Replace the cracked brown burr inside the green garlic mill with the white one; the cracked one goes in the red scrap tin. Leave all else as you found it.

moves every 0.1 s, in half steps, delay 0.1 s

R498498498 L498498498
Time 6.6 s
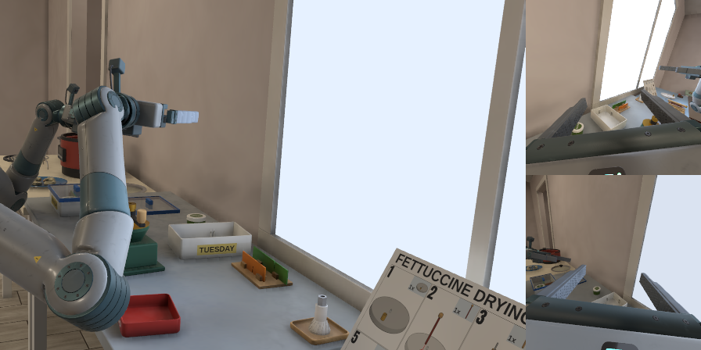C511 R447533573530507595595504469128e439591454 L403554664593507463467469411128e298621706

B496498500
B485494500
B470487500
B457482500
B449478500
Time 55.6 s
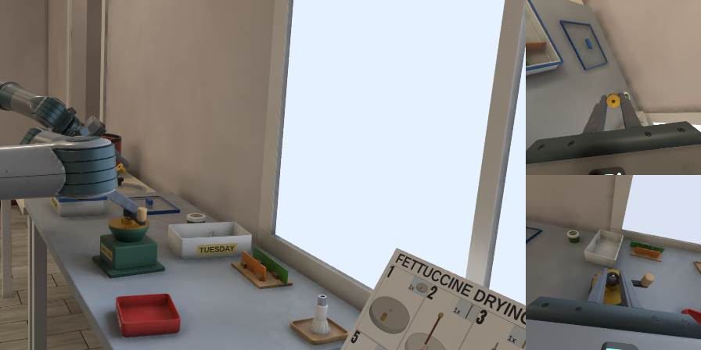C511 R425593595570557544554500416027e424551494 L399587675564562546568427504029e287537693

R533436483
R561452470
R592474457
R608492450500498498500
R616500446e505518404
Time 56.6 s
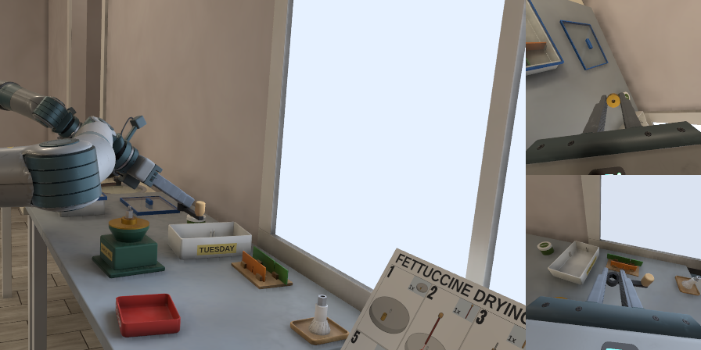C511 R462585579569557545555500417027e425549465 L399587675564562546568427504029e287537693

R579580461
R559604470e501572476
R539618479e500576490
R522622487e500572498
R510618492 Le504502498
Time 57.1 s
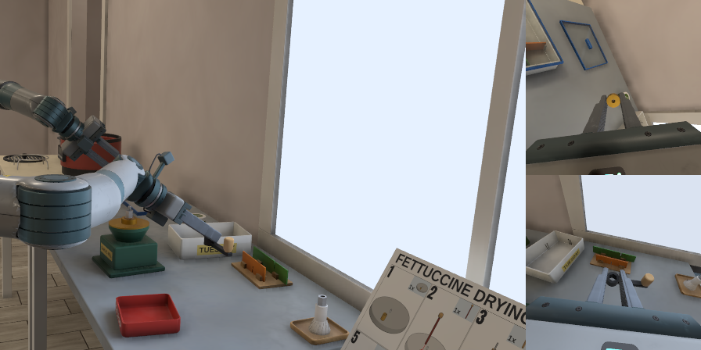C511 R477602572569556546556500417027e424561456 L399586675564562546568427504029e287537693

R502602496
R498576498
R496556498
R498536498
R498524498
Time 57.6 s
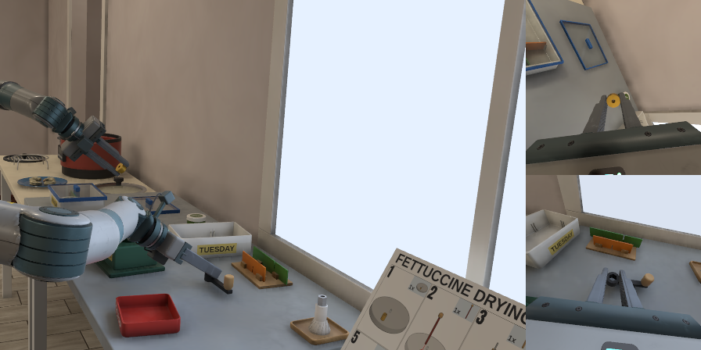C511 R478624572569556546556500417027e424574456 L399586675564562546568427504029e287537693

hold
hold
R498502498
hold
hold
R498500498502500502524
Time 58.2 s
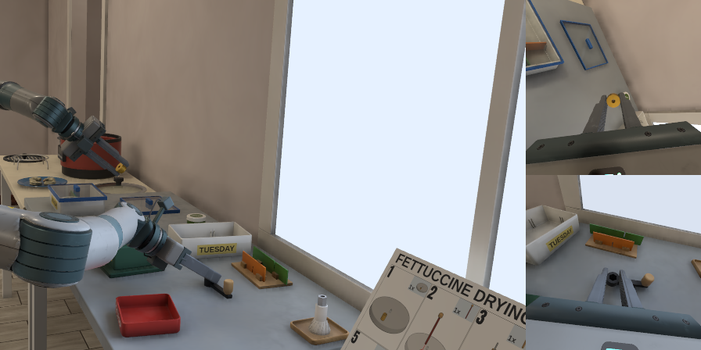C511 R478626572569556546556499417027e424576457 L399586675564562546568427504029e287537693

hold
hold
hold
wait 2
R496486498
R492472498
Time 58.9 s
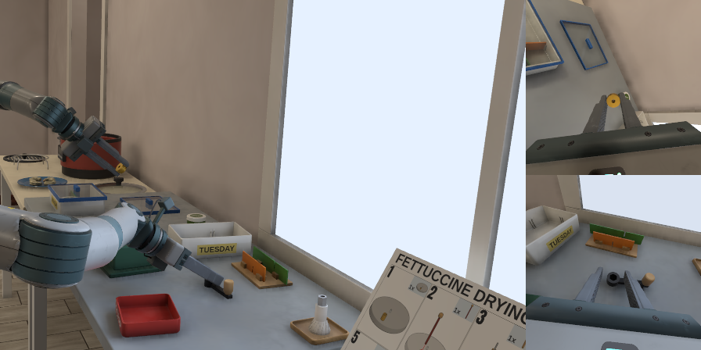C511 R478627572569556546556500417051e424576456 L399586675564562546568427504029e287537693

R486440498
R476414497e504446498
R468392497
R460380499
R450378502
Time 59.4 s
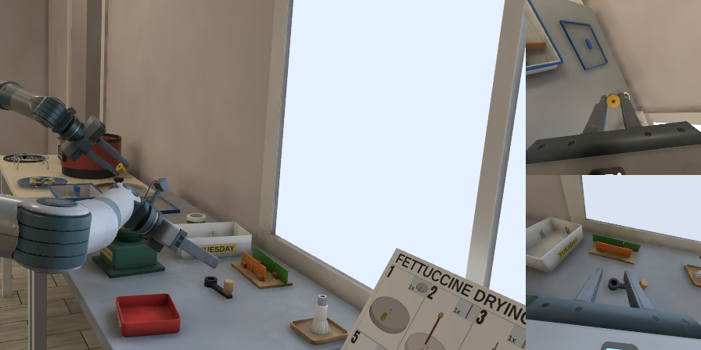C511 R475614571569556546556500417051e424568455 L399586675564562546568427504029e287537693

R440380508500500500504e501428516
R425390513498500502500e501426526
R413404519498502502505e501428540
R397432526e502446552
R385456536500502502505e504460568
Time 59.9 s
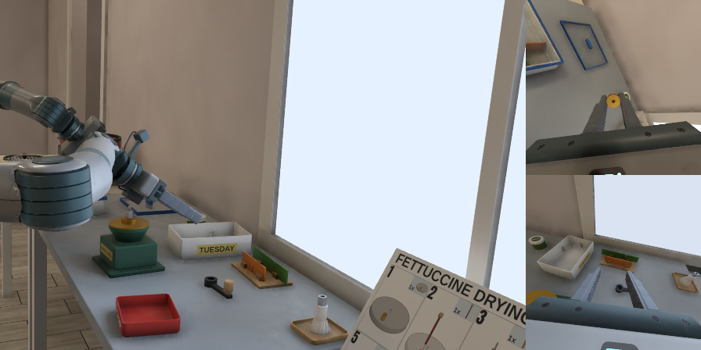C511 R463591573569556546556500417060e424553458 L399586675564562546568427504029e287537693

R377476540e503470582
R374488542498502504500e503474592
R372492542e499474600
R376496542e494478608
R390510542500502502500e492490606
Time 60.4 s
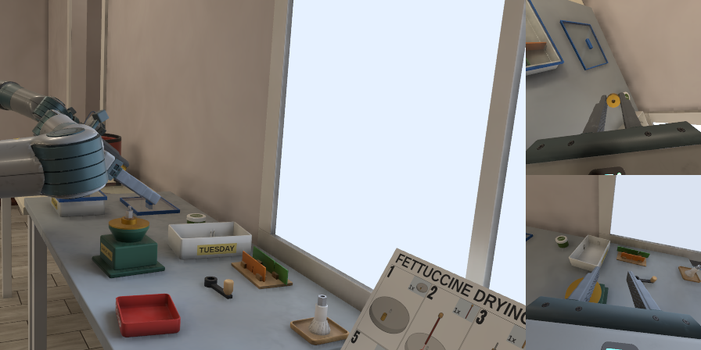C511 R435583582568558544555500416065e425545476 L399586675564562546568427504029e287537693

R413524541500502502500
R451532530
R483530519
R502520506
R504510500
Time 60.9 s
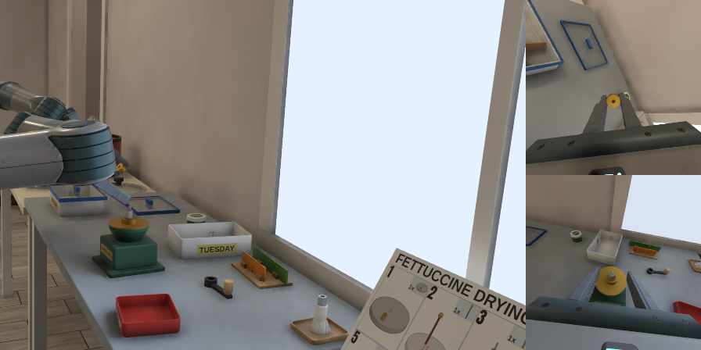C511 R419588591568559543554500416065e423545493 L399587675564562546568427504029e287537693

hold
hold
hold
R502506500
R506514502
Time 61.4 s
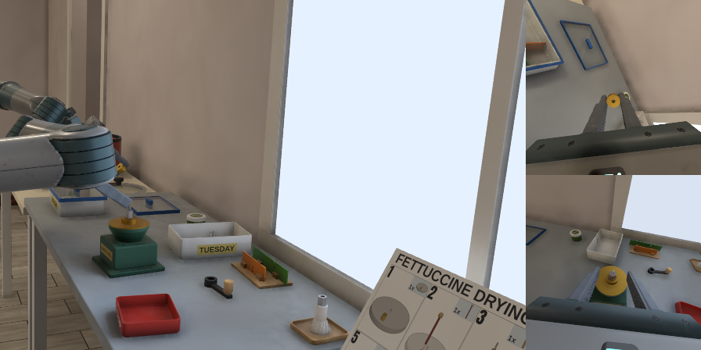C511 R419589591568559543554500416065e424546493 L399586675564562546568427504029e287537693

R512526506
R516534509
R518538511
R518540511
R516532509e502518500
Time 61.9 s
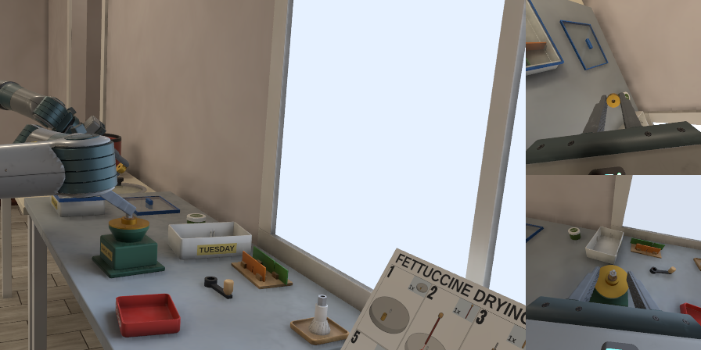C511 R422595593568559543554500416065e424551494 L399586675564562546568427504029e287537693

R512526506e502512498
Re500510502
hold
R498500498
R498498498500500500460
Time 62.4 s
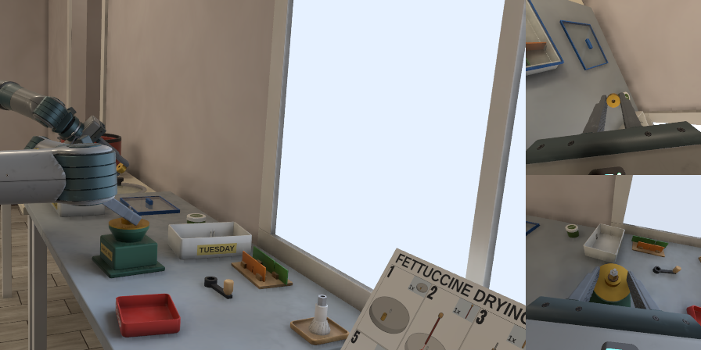C511 R425600595568559543554500416065e424554494 L399586675564562546568427504029e287537693

R498498498500500500460
R498498498500500500460
R498498498500500500490
R500498498500500500490
R500498498500500500490
hold
hold
R498498496
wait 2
R498484498
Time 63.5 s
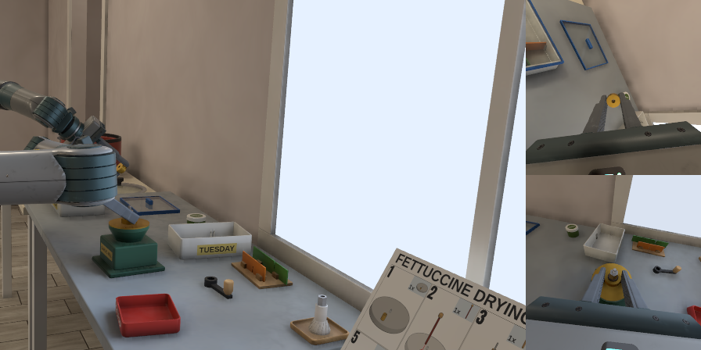C511 R425601595568559543554500416038e424555494 L399587675564562546568427504029e287537693

R498470498
R500444498
R500428496e496454492
R506418488e495446484
R515422474e497452466
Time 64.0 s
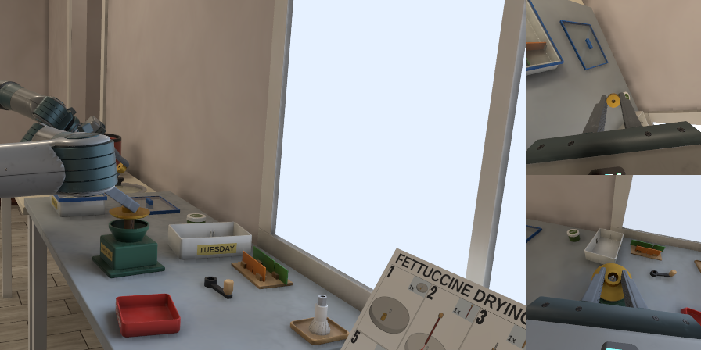C511 R425592595568559543554500416038e424550494 L399587675564562546568427504029e287537693

R532444449e504472430
R549470422500498500500e508494396
R563490400e506508370
R570506390500498500500e503524356
R568526392500498500500e497536360
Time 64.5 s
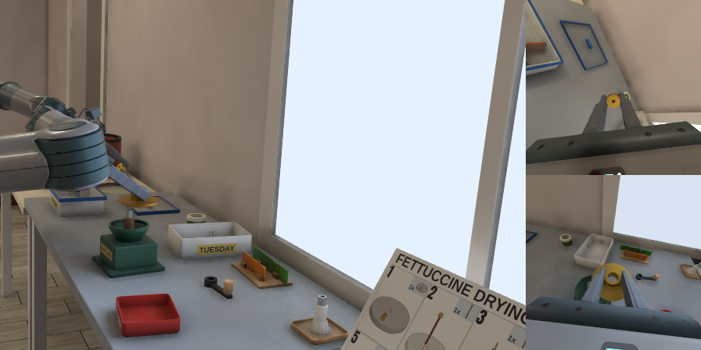C511 R434583581567560544555500416038e424544477 L399586675564562545568427504029e287537693

R563548400500498500500e490548372 L498498498
R553576418e490562398
R538602437e493578418
R524618457e494586450 Le506492498
R515626473e495586470
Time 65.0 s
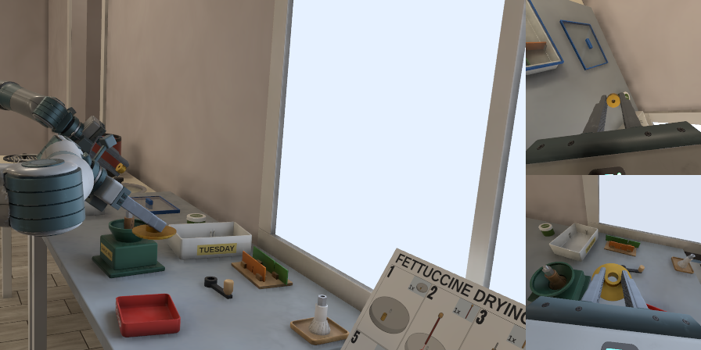C511 R447598563567560545556500417038e423555452 L399586675564562546568427504029e287537693

R507622484e495584484 Le504506500
R502610492e496576494
R498584496e496562500
R496558498e498540500
R496536500
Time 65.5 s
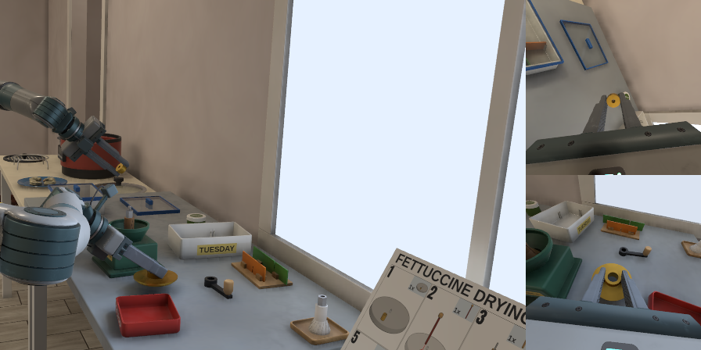C511 R448622560567560545555500417038e422572448 L399587675564562546568427504029e287538693

R498524500500498500500
R498512500
hold
R498500498
hold
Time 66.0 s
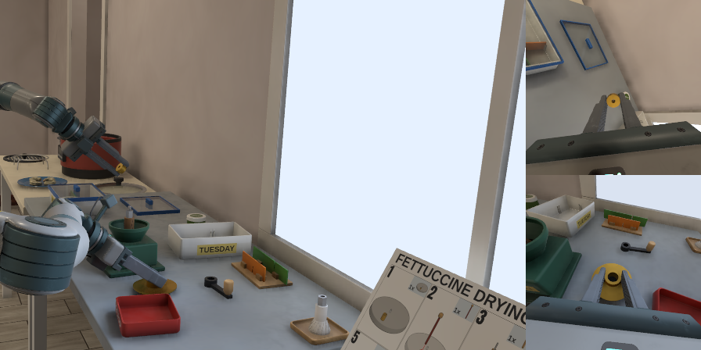C511 R448626560567559545556500417038e422576448 L399586675564562546568427504029e287538693

hold
R498500498500500500525
hold
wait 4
R498488498
R494474500
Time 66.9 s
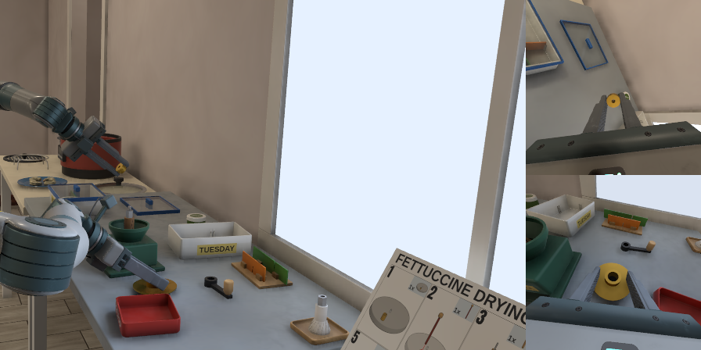C511 R448626560567560545556500417063e422576448 L399587675564562546568427504029e287538693

R488448502
R482424503e506454512
R476400507e507436516
R470386509e507424520 Le506498498
R463382515e507418532
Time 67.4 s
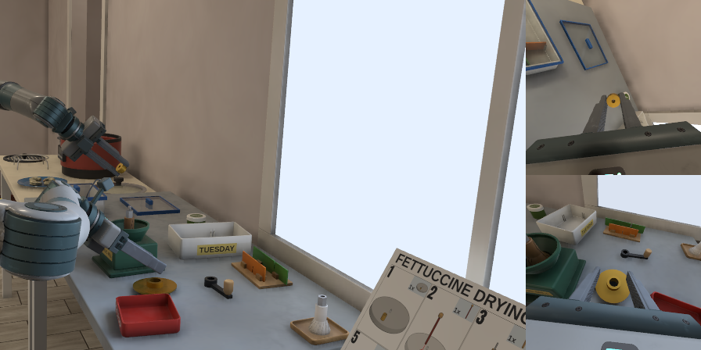C511 R445615561567559545556500417063e422569449 L399586675564562546568427504029e287537693

R461386521500500500494
R453388532
R447396542500502500491
R436414558e507430594
R429432572500504502497e504436614
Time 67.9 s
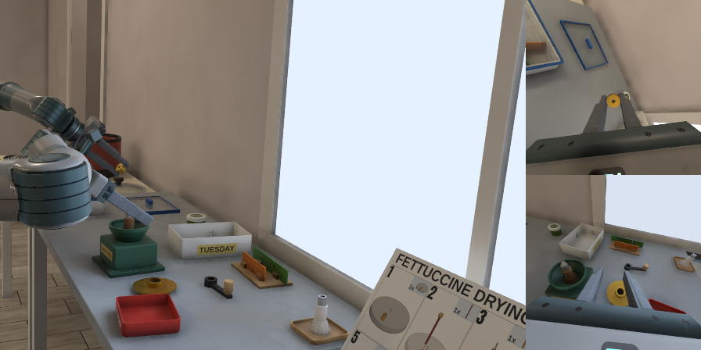C511 R436591567567559545556500417048e424552458 L399587675564562546568427504029e287538693

R425452581e498446630
R425472587e493464634
R439494584500502500500
R457514573500502500500
R482524549
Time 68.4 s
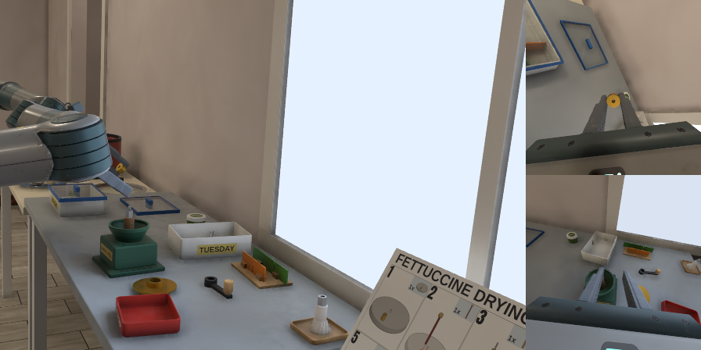C511 R421581584567560544554500416045e424541485 L399587675564562546568427504029e287537693

R497526526
R504518508
hold
hold
hold
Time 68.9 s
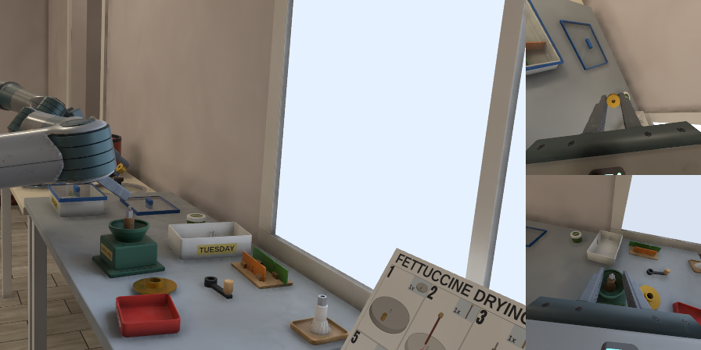C511 R420586591567560543554500416045e423544493 L399587675564562546568427504029e287537693

R502506500
R506514502
R512526504
R516532507
R518538509
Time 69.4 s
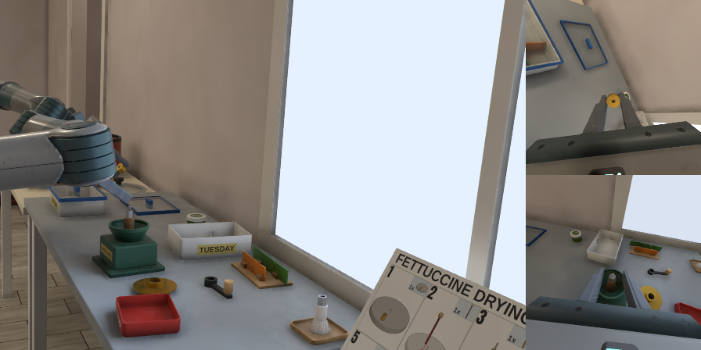C511 R421588592567560543554500416045e424546493 L399587675564562546568427504029e287537693

R520540511500498500500e504528498
R516534509
R512526506
R506514502
hold
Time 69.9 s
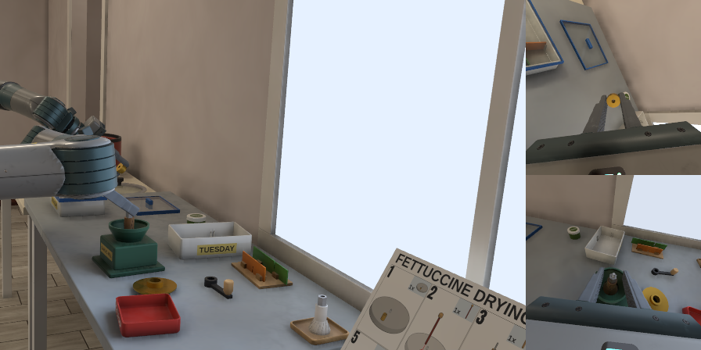C511 R425596594567561543555500416045e424551493 L399587675564562546568427504029e287537693

hold
R498498498500500500460
R498498496500500500460
R498498496500500500467
hold
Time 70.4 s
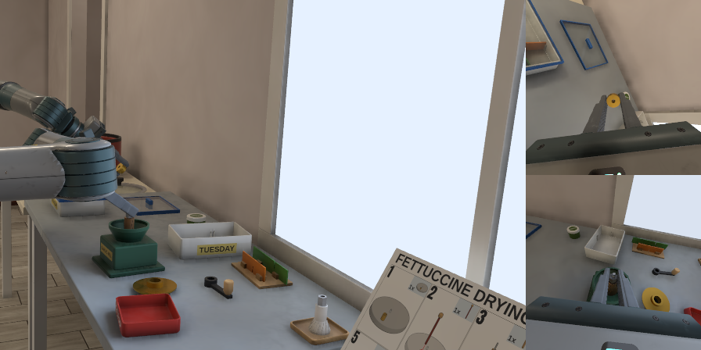C511 R425597595567561543555500416016e424552493 L399587675564562546568427504029e287537693

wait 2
R498486498
R498470498
R498444498
R498424498e494450494
R498410498
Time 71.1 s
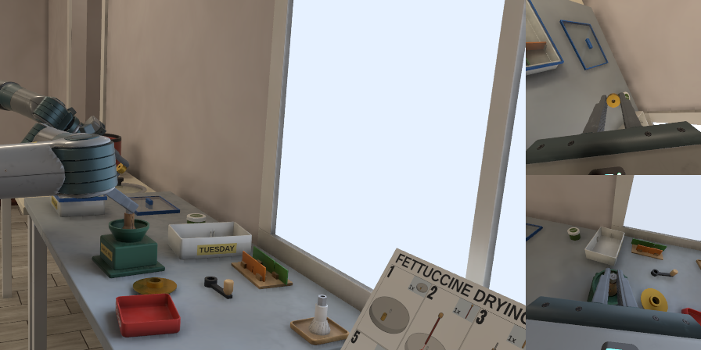C511 R425593595567561543555500416016e424549493 L399587675564562546568427504029e287537693

R500406496
R503410484
R509422468
R520444435
R531470407500500498500e503488400
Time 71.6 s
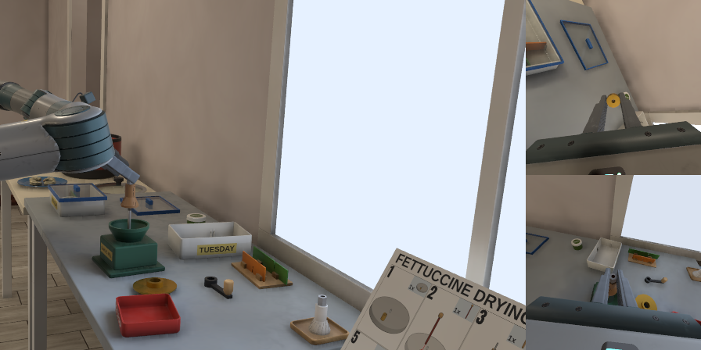C511 R426575593566561544555500416016e422538490 L399587675564562546568427504029e287537693

R540492385
R542506377
R542512373500498500500
R542514373e483532351
R542512371
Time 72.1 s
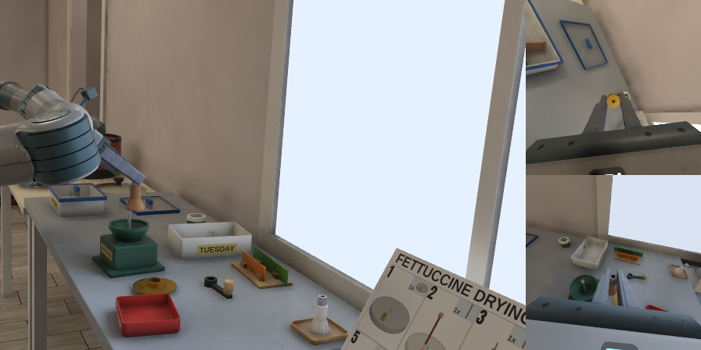C511 R434572570567560544555500417016e423539463 L399587675564562545568427504029e287537693

R542514371
R542520373
R542526375e445540354
R542534377500498500500
R540544381
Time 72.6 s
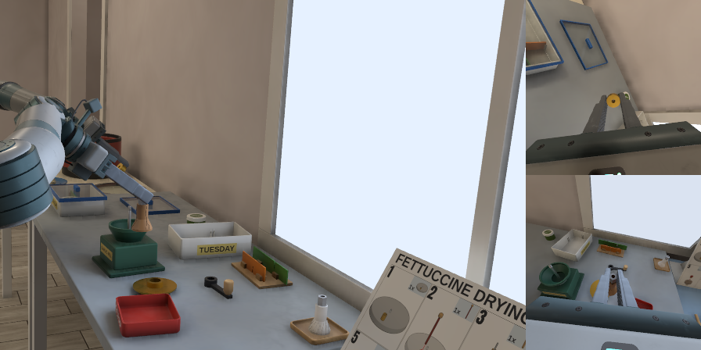C511 R443576543566560545556500417016e415548430 L399587675564562545568427504029e287538693

R536560391
R531576405
R522590431
R512594456e467546461
R505580480e485530481
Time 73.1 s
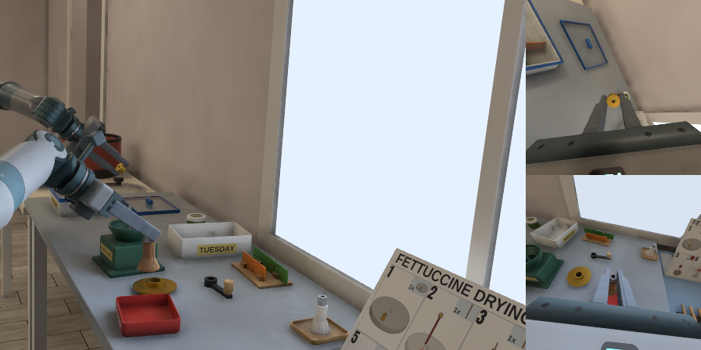C511 R451590521566560545557500418016e400559406 L399586675564562546568427504029e287538693

R500556492e492520492
R498528498
R496510500
hold
R498498500
